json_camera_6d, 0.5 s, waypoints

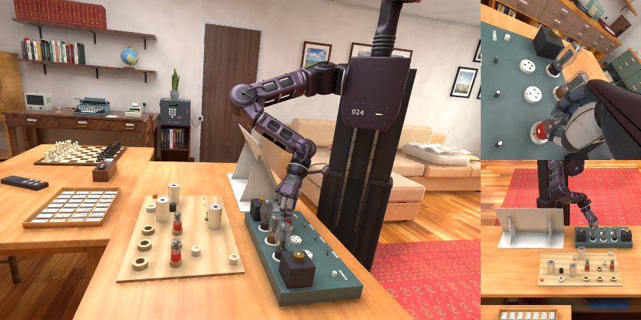R 148 161 788, -6 96 28, -56 20 -81, 15, tips 13 25 104, 21 52 105, 5 53 104, -9 36 47, -19 36 43. Base. Camera 1259, 8 -96 -28
{"arm": {"position": [0.148, 0.161, 0.788], "rotation": [0.828, 0.205, -0.521, -0.557, 0.198, -0.807], "gripper": 0.015, "thumb": [0.013, 0.025, 0.104], "index": [0.021, 0.052, 0.105], "middle": [0.005, 0.053, 0.104], "ring": [-0.009, 0.036, 0.047], "little": [-0.019, 0.036, 0.043]}, "base": [0.000, 0.000, 0.000]}

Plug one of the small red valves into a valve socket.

{"arm": {"position": [0.147, 0.172, 0.794], "rotation": [0.828, 0.205, -0.521, -0.557, 0.205, -0.805], "gripper": 0.000, "thumb": [0.016, 0.054, 0.091], "index": [0.018, 0.037, 0.099], "middle": [0.004, 0.037, 0.097], "ring": [-0.008, 0.035, 0.047], "little": [-0.018, 0.035, 0.043]}, "base": [0.000, 0.000, 0.000]}
